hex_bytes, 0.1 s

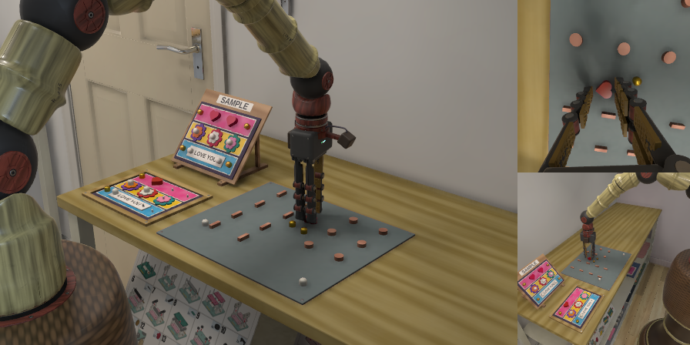R 89 685 1424, 0 100 0, -53 0 -85, 35. Base. Camera 716, -1 39 92, 100 3 0

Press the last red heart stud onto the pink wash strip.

8057F8826800800800BC3800800800
